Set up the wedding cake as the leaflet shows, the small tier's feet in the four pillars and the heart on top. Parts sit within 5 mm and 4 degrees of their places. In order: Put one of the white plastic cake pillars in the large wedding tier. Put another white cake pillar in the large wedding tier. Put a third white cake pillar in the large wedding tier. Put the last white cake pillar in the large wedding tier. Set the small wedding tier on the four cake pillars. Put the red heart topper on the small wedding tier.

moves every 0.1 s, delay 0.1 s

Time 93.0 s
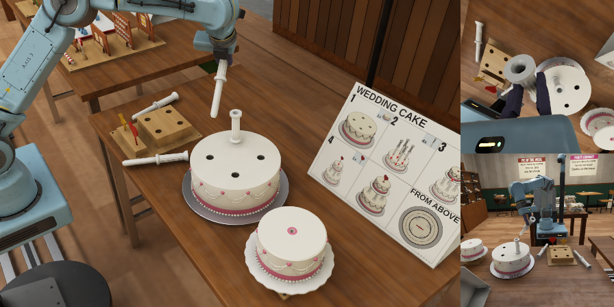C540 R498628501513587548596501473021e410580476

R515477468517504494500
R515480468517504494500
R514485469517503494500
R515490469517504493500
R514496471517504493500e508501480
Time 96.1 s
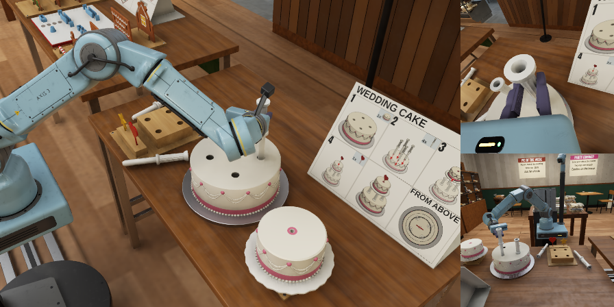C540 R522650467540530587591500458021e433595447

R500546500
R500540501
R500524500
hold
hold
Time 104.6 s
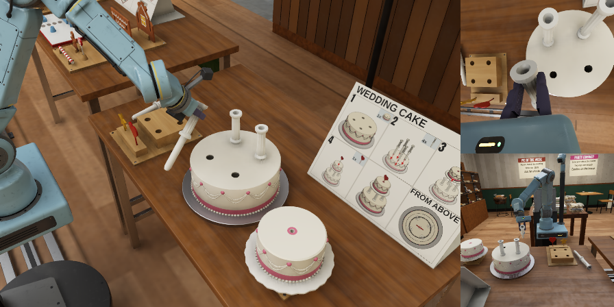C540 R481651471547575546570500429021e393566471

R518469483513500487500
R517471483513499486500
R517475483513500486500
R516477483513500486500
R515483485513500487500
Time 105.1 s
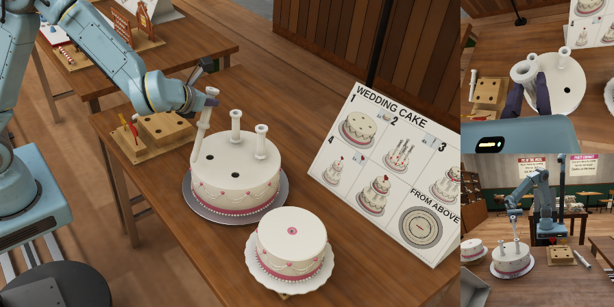C540 R491634461563548562570500429021e396565459

R514489486513500487500
R511498489511499488500
R508505492509499490500
R505509496507500493500
R502510498505500495500
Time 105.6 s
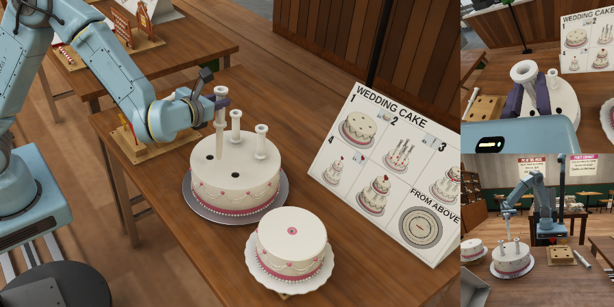C540 R497630454569518570571500429021e407570453

R501508499503500497500
R501505499
hold
R499501501500500500500
hold
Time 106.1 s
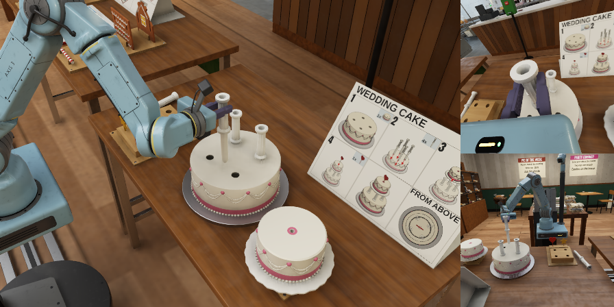C540 R498634454570511570571500429021e411573451

R500500500
hold
hold
hold
R510501492
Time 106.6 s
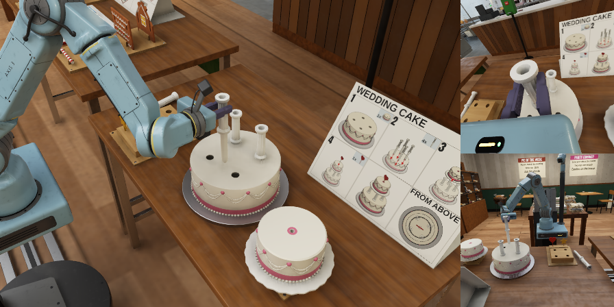C540 R498634454570511570571500429021e411573451

R519502485
R518504485
R511506490
R506510494
R503514497
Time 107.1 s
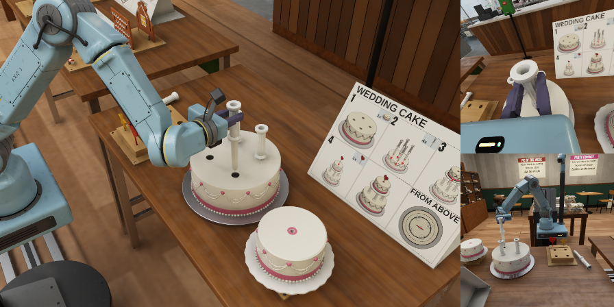C540 R505636448570511570571500429021e417578449

R501520500
R500528501
R500538500e520521500
R500545500e524527499
R501546501
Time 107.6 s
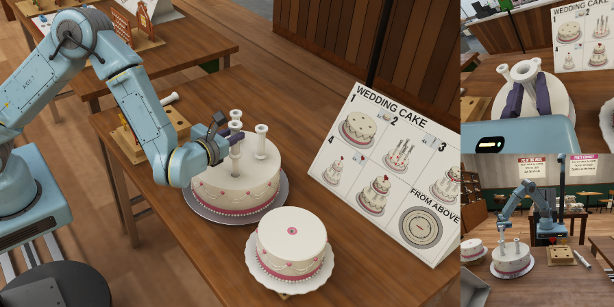C540 R505652448570511570571500429021e424585448

R500539500
R500523500
R500507500
hold
hold
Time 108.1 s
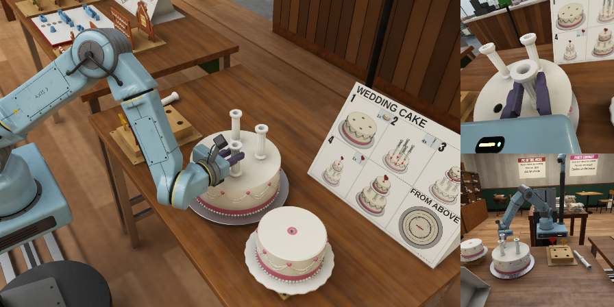C540 R505665448570510570571500429021e432595446

R500501500500500500525
hold
hold
hold
hold
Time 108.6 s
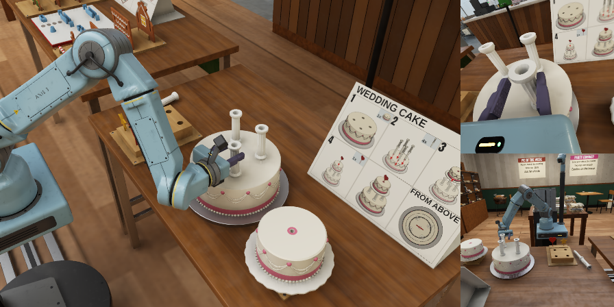C540 R505665448570510570571500429046e432595446

hold
R500500500
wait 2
R504500496
R507497493
R506481494
R502463498
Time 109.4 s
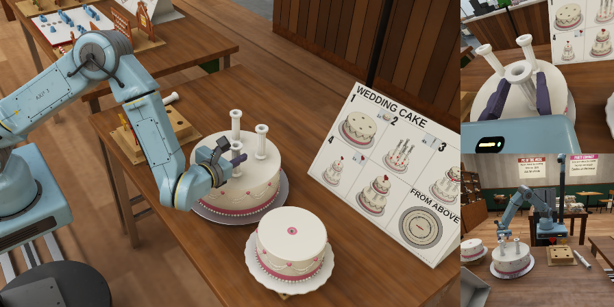C540 R507664446570511570571500429046e433595445

R499452501499500500500
R498453504498500502500
R493466518494500507500e471472522
R487484531490500512500e469475532
R483497543488500513500e469478535
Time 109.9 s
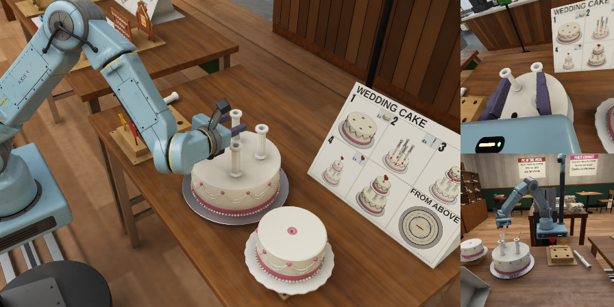C540 R505643451569520569571500429046e420581450

R481505546488500512500e470483534
R481510550489499512500e471487533
R481512549490499511500e474491530
R481514547490500510500e475493530
R480515548490500510500e476496529
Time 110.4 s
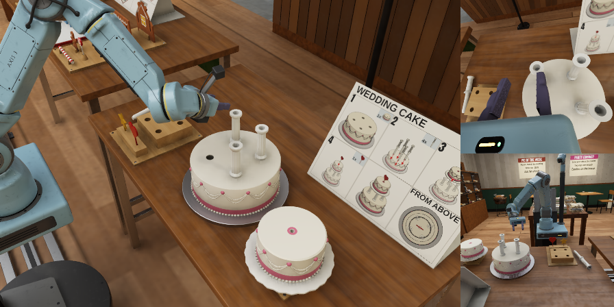C540 R495647476561549563571501430046e405573468

R480516548490499510500e478498528
R480516548490499510500e479500528
R481516547491500510500
R481517547491500509500
R481517547491499509500
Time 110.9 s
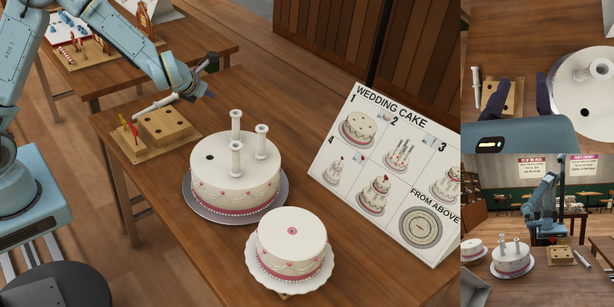C540 R483656505549571551572501430046e391573487

R480518547491499510500
R481518546491500509500e485516534
R481519547490500509500e484521538
R481519547490500509500e485524537
R481519547491500509500e486527537
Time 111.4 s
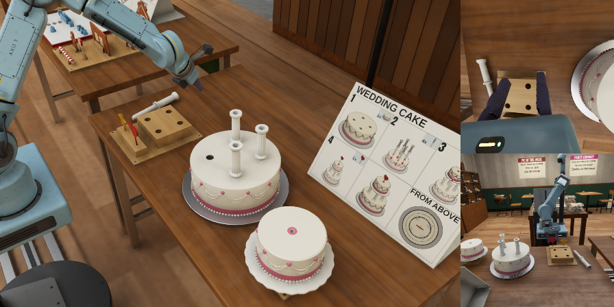C540 R473665528536585538572500431046e385579501

R481519546491499509500e488530535
R481519546491499510500
R481520546490500510500
R481521545490500510500
R480523545489499510500
